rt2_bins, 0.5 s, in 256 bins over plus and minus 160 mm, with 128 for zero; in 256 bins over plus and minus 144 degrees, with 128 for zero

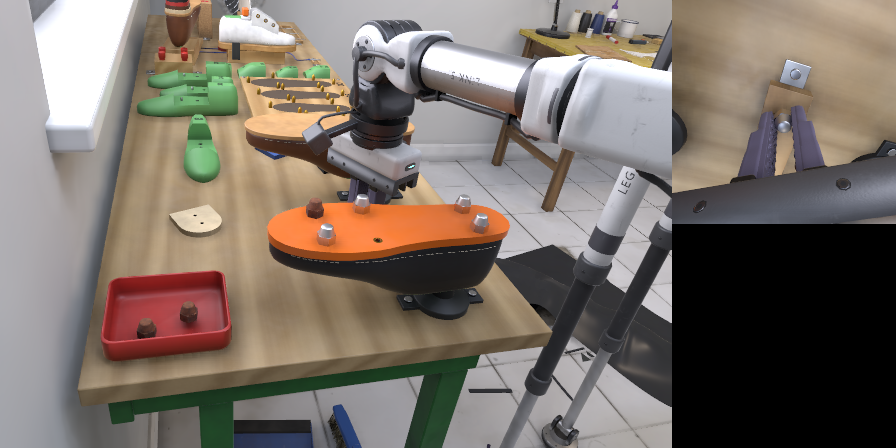R 607 -258 34, 0 0 -100, 18 -98 0, 15. Camera 998 188 395, -52 -67 -53, -82 56 10

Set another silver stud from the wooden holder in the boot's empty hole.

0 136 139 203 128 128 135 238
